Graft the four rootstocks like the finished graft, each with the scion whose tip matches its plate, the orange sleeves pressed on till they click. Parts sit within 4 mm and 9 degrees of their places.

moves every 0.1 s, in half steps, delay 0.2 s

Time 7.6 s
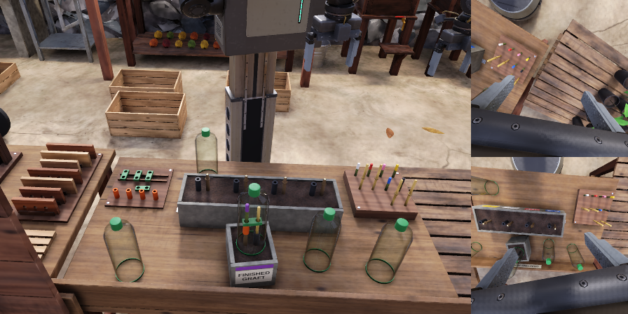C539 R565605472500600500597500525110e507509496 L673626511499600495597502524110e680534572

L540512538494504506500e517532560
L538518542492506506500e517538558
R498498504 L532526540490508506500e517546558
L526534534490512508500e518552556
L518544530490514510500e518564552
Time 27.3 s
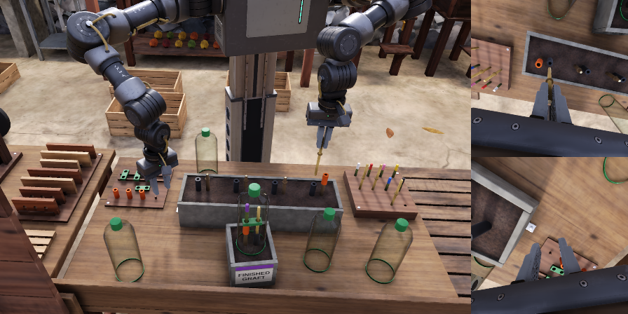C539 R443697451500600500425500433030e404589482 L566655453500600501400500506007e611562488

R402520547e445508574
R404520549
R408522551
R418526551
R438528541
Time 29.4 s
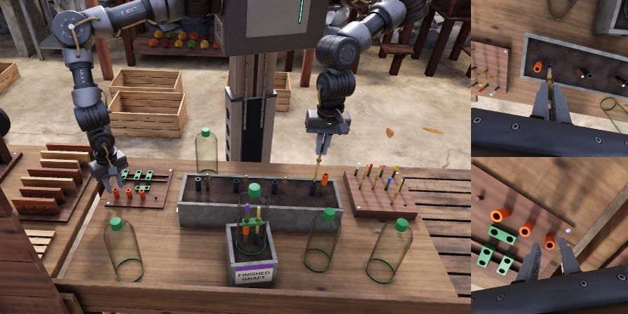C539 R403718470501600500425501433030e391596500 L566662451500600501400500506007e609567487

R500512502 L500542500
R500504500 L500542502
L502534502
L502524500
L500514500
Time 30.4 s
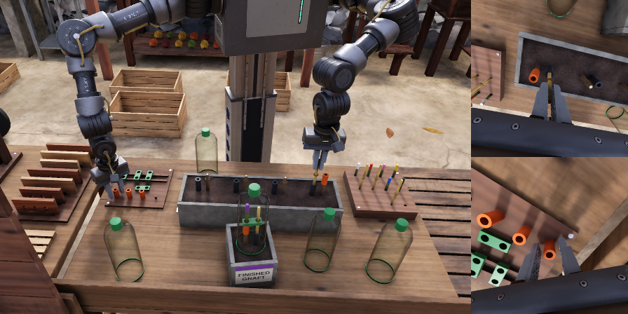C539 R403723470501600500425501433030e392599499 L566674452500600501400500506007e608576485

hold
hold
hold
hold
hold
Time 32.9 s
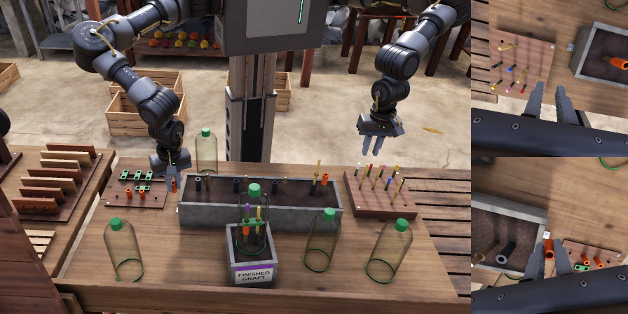C539 R463692447500600500408500461016e417593471 L612673466500600501400500506021e650571501

R608474489500516500500 L590550527498500500500
R610472491500518498500e586490455 L578560523e550550536
R606472497500518500500e590486459 L560566519e534560528
R608470501500516500500e598470461 L538564512
R608468503500516500500e600472467 L520554506
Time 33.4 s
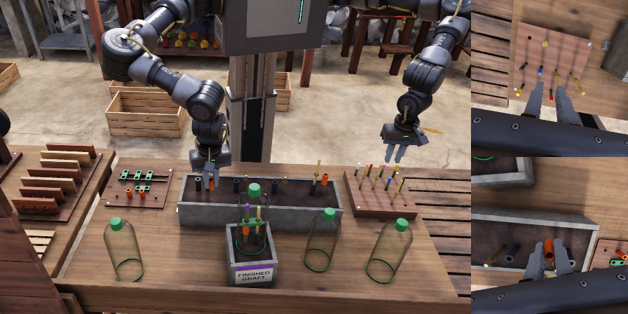C539 R492686445500600500403500476016e439592459 L634688472500600500400500506021e664582511

R606466507500518500500e600466473 L506538502e504538508
R604466513500518500500e598464481 L500524500e504532508
R606464517500516500500e600466487 L500512500e502518504
R606466521500516500500e602464493
R598472523500516500500e596468499
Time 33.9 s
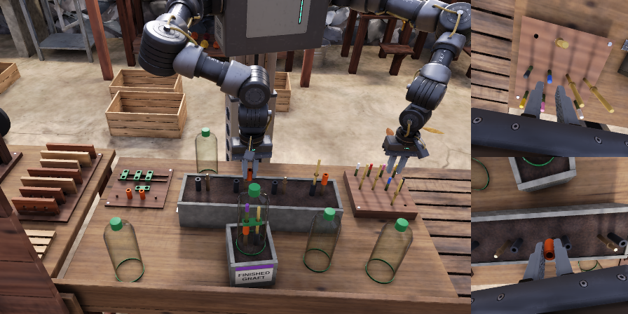C539 R521677447500600500400500492016e466583453 L636697473500600500400500506021e665590513

R588476523500514498500e582478505
R568490523500512498500e566488507
R550502520500510500500e556488506
R530510512500506500500e536494504
R512518506
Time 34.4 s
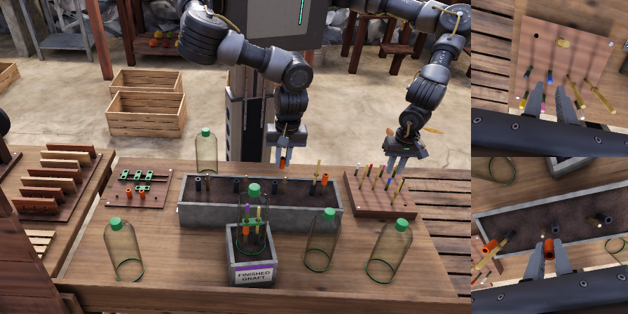C539 R542672453500600500400500504016e487577454 L636697473500600500400500506021e664590512

R504510502500502498500
hold
hold
hold
R500500500 L500500502
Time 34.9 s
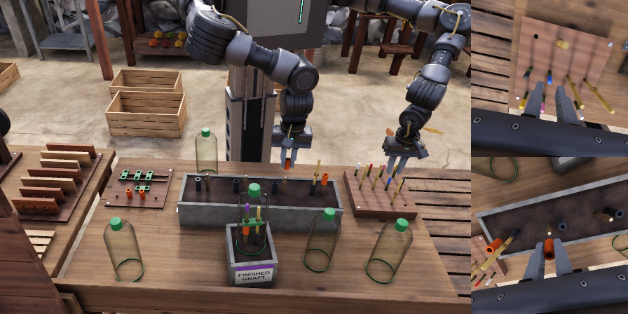C539 R543675454500600500400500506016e489578454 L636697473500600500400500506021e664590512

R500506498
R498514496
R498520496500500502500
R498524496
R500524496
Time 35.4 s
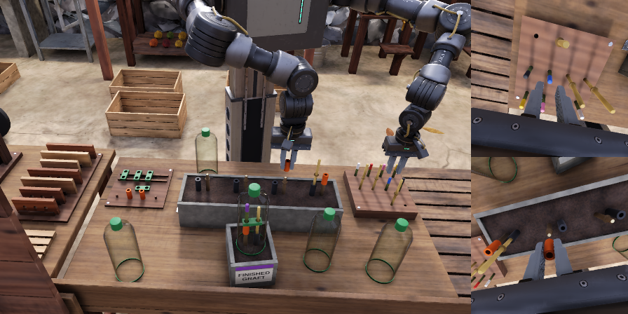C539 R543677453500600500400500506016e489580454 L636697473500600500400500506021e664590513

R500522498
R500520498
R500518500
R500518500
R500516502
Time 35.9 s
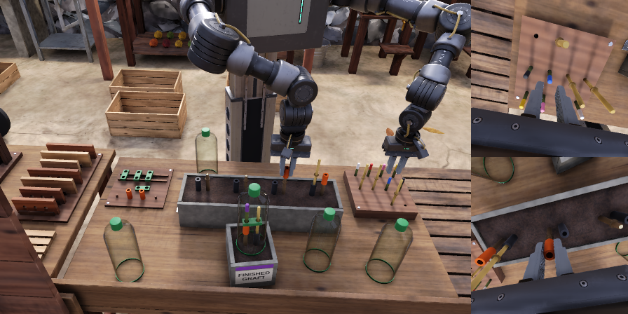C539 R543683453499600500400499506016e490584454 L636697473500600500400500506021e664590513

R500510500
R500504500
hold
hold
hold
R500506500 L500506500
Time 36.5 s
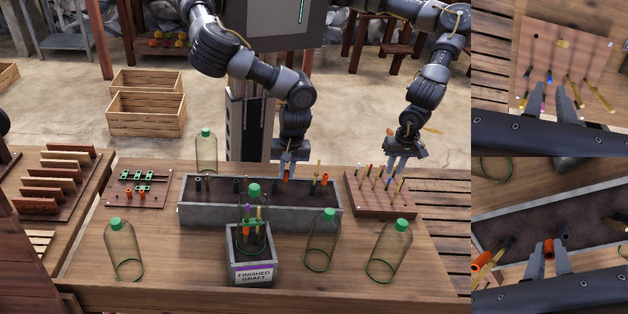C539 R543685453499600500400499506016e491586455 L636697473500600500400500506021e664590513

R500512500 L500516500500498500500
R498518500 L500528498
R498518500 L500536498
R498520500 L500540500
R498526500 L500538498
L500528496
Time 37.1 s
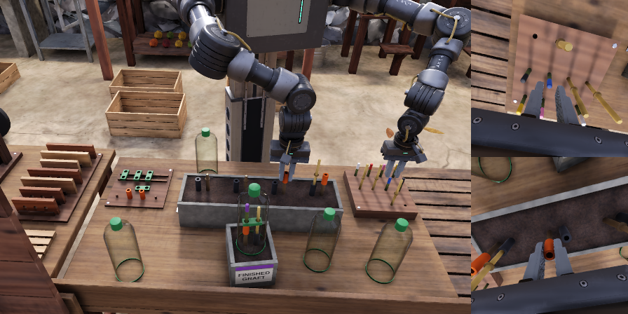C539 R543687453500600499400500506016e491588455 L636704473500600500400500505021e663595512

L500518496
R498518500 L500510496
R498510500
R498504500
R500498500
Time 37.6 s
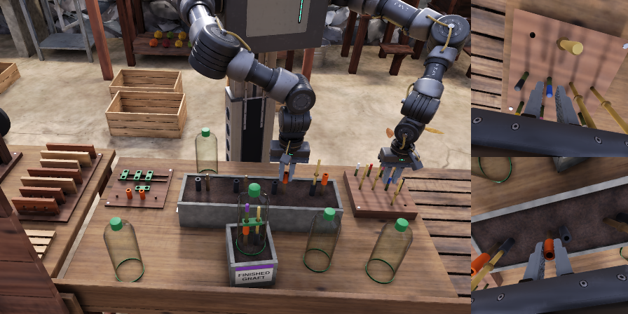C539 R543687453500600500400500506016e491588455 L636709473500600500400500505021e661599511

L500498500
hold
hold
hold
R500498500500500500540 L500500500500500500487
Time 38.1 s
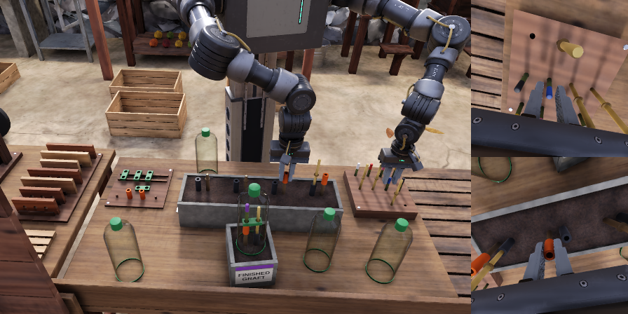C539 R543687453500600500400500506016e491588455 L636709473500600500400500505021e662598511

R500498500500500500540
R500498500500500500540
R498498500500500502540
R498500502500500500528
R500500502
L500500500500500498497
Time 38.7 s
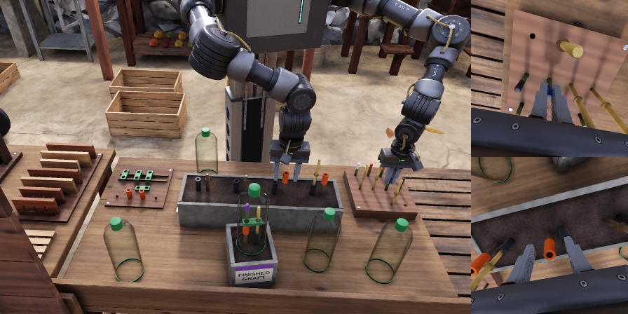C539 R543687453500600500400500506062e491587455 L636709473500600500400500505008e662598511

hold
R500498500 L500498500500500500500
R500488500 L500488502
R500474500 L500472502
R500454500 L500450500
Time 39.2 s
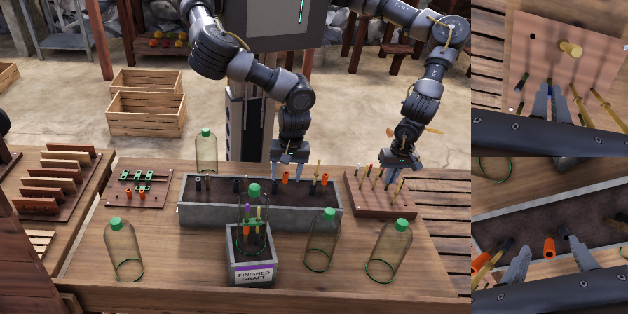C539 R543686453500600500400500506062e490587454 L636708473500600500400500505008e662598511

R496438498 L498430500
R488436496 L494416496
R478446490500504502500e480454498 L488408488
R458466480502508502500 L470412474
R436486469502512500500 L450418460
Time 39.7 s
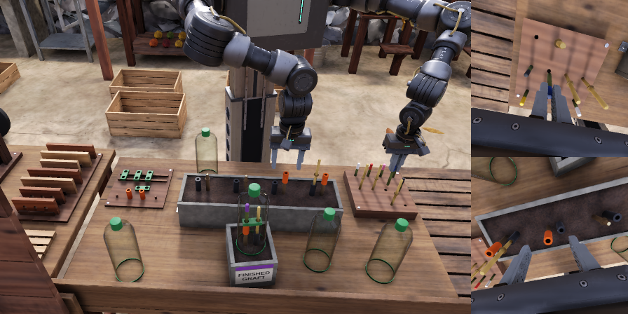C539 R541672452500600500400500507062e487577454 L635690472500600500400500505008e665586513

R414506463500518498500 L430428449
R402518463500524500500 L418434447
R396528467500528500500 L410440451e430460451
R398530473500530500500 L408446457
R396534481500532500500e410518511 L404448463
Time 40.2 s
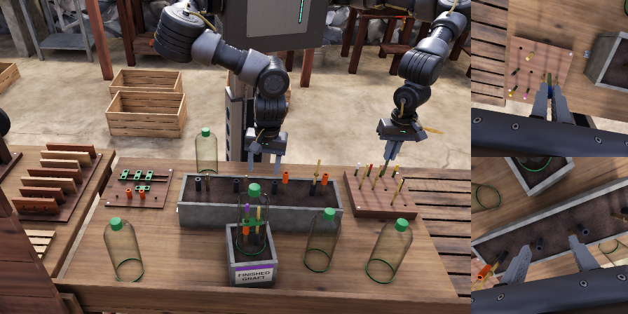C539 R519674443500600500403500524062e466577453 L617671460500600500400500505008e652575502

R396534485500532500500e414514515 L402450471
R394536491500532500500 L396450475
R392536495500530500500 L396454483e418466471
R394536501500530500500 L398460491e420462477
R396536509500530502500 L410468499e430470483
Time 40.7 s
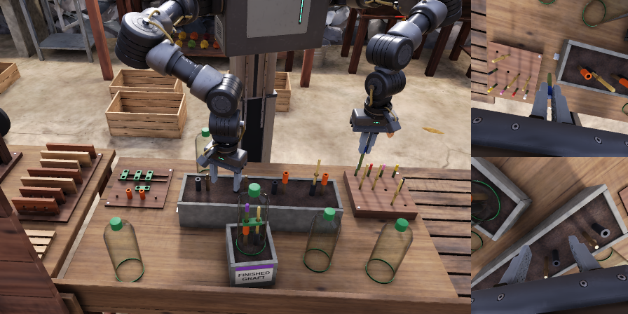C539 R492683439500600500414500551062e443583457 L591657452500600500400500505008e631566492

R396534515498532502500 L426484505500502502500
R400532519500530500500 L446498508
R400530525500530500500 L470512506
R400530531500530500500 L486516502
R402528539500530500500
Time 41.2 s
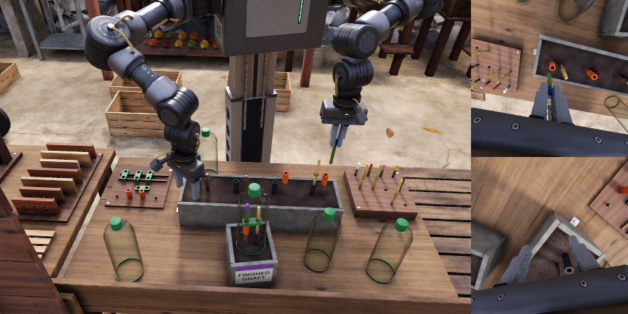C539 R464692443500600501432500573062e421588468 L574654452500600500400500506008e618563489

R404526545500530500500
R404524553500532500500e431502563 L502500502
R410522557500532500500
R413520561500530500500
R415518569500530500500
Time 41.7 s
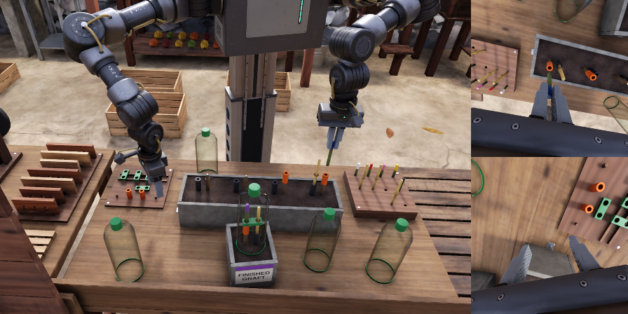C539 R439699455500600501455500589062e402590484 L573656453500600500400500506008e618565489

R419516573498530502500 L500500500
R423516579500532500500
R429516583500530500500
R433514587500530500500
R441514585500530500500
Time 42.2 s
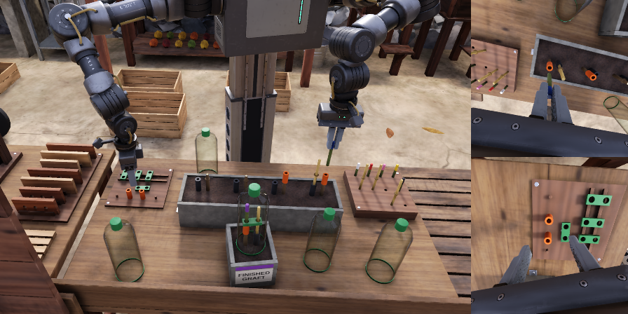C539 R417704474500600500482500598062e387590506 L573656452500600500400500506008e618565489

R449518582500528500500
R463522568500522500500
R474524554500518500500
R486522532500512500500
R494518514500506500500
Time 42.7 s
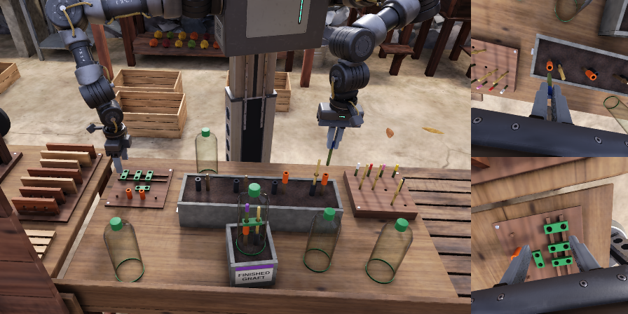C539 R405709494500600500505500600062e381588520 L573656453500600500400500506008e618565489

R500510502500502500500
hold
hold
hold
R500506500 L500510498
R502516500 L500522494
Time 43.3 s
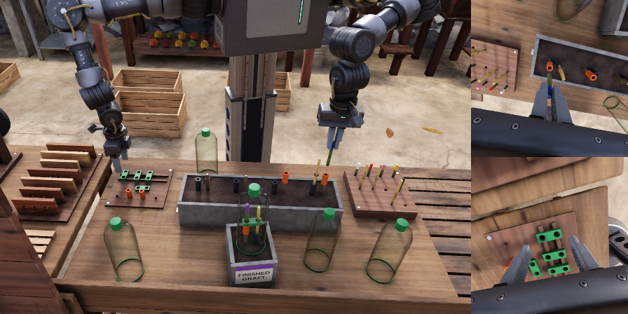C539 R404711495500600500508500600062e382588519 L573656452500600500400500506008e618565489

R500530500 L500530494
R500538498500498502500 L500530496
R500540500e512524476 L500524498
R502536502 L500522498
R500526504 L500522500
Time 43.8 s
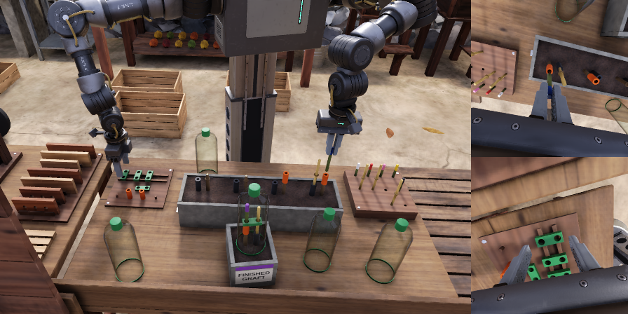C539 R404718495500600500507500600062e384593514 L573662451500600500400500506008e617569488

R500516500 L500524502
R500506500 L502522502
L502518500
L500510500
hold
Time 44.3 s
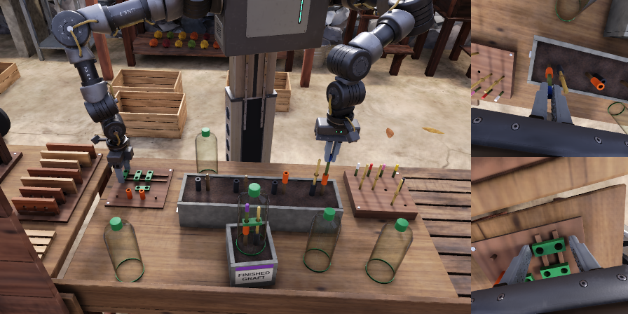C539 R404723495499600500507500600062e385596511 L573668451500600500400500506008e616573487

hold
R500500500 L500502500500500500500
hold
R500500500500500500482 L500502500500500500512
hold
hold
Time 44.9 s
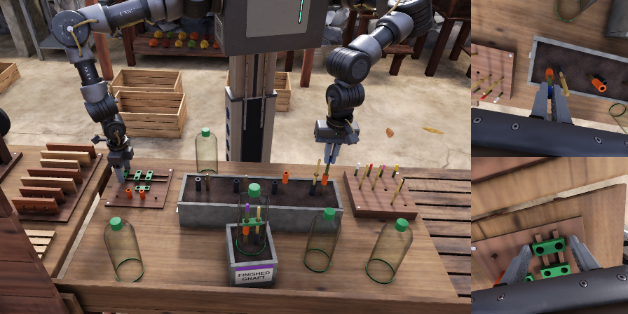C539 R404723495499600500507500600062e385596512 L573668451500600500400500506008e616573487

hold
hold
hold
hold
hold
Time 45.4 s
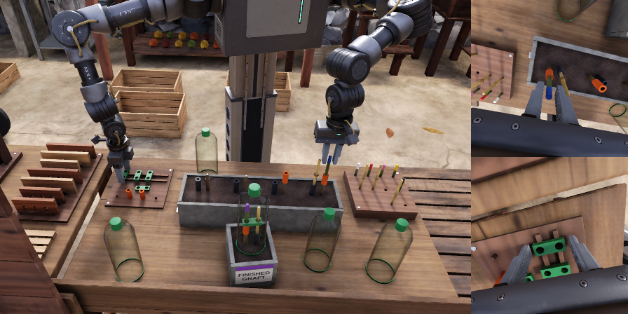C539 R404723495499600500507500600050e385596512 L573669451500600500400500506020e616574487

hold
R500500500500500500494
R500494500 L500494502
R502482500 L500482502
R502462500 L502466500
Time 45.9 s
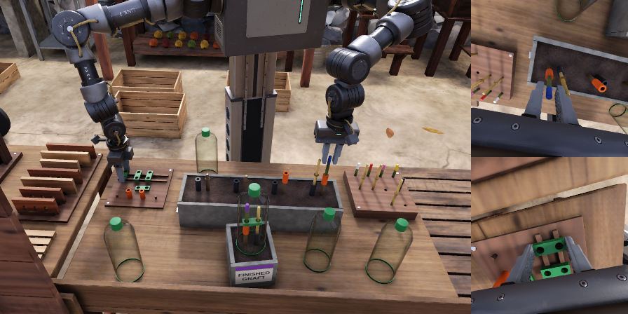C539 R404723495499600500507500600049e385595512 L573668451500600500400500506020e616573487

R502442498 L502448500
R510434484500498500500 L506442502500498500500
R522440468500494500500 L510448502
R540452446502490500500 L524468502500498500500
R559464427502484500500 L540490500500496500500
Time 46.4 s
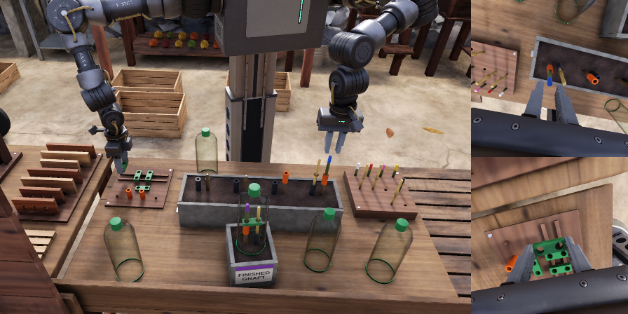C539 R407709492500600499505501600049e382589518 L574656452500600500400500505020e618565488

R573472415500480500500 L562514501502492500500
R579478415500476500500 L580534503502490500500e556512514
R585482421500474500500 L590544507500490500500
R587482427500472500500e549512414 L594546507500490500500
R589482429500472500500e557510412 L594548509500490500500
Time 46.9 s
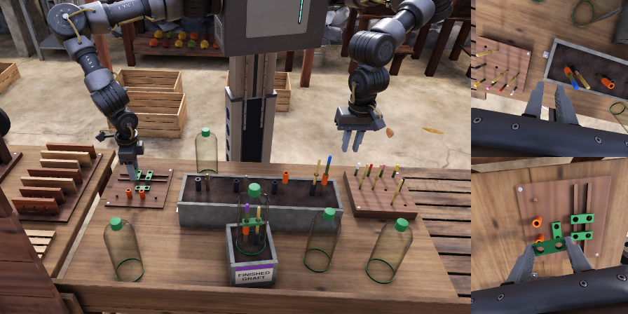C539 R425702471500600500486500599049e389593503 L591660452500600500400500498020e631567492

R591482431500472502500 L596548507500488500500
R595482437500472500500 L598548507500488500500
R597478441500472500500 L602544505500488500500
R600476445500472500500 L598540507500488500500
R602474449500472500500 L592536507498490500500
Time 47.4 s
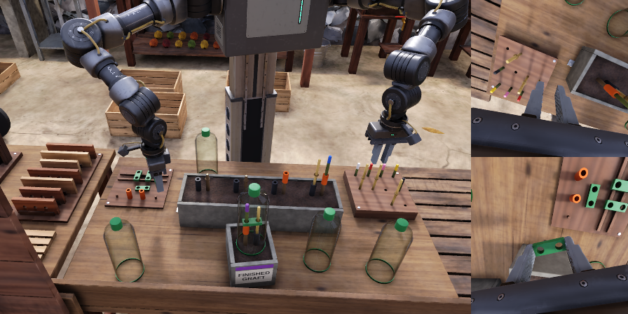C539 R449697454500600500461500592049e406595481 L616673454500600500401500488020e647575499

R602472455500474500500 L576534507498492500500
R602470461500474500500e585486439 L558532505500492500500
R604468465500472500500 L538528502500494498500
R604466469500472500500 L520522500500496498500
R604464477500472500500 L506512500
